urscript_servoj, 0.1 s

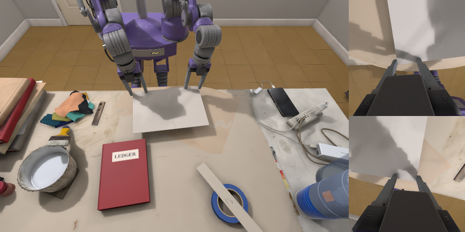R joints -20 17 129 4 81 13, 372 7 64, -2 12 -99, 11 -99 -13, 54. L joints 15 11 132 9 83 -9, 342 250 63, 1 -11 -99, 12 -99 11, 54. Torso joints 272. Camera 889 143 629, -56 3 -83, 3 100 1
servoj([-0.3529, 0.2962, 2.2513, 0.0729, 1.4080, 0.2240]) # right
rq_move(82) # right
servoj([0.2556, 0.1841, 2.3121, 0.1512, 1.4503, -0.1503]) # left
rq_move(82) # left
set_torso([0.272])

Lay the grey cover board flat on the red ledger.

servoj([-0.2714, 0.3729, 2.1945, 0.1174, 1.4080, 0.1453]) # right
rq_move(96) # right
servoj([0.1706, 0.2783, 2.2551, 0.1770, 1.4370, -0.0886]) # left
rq_move(96) # left
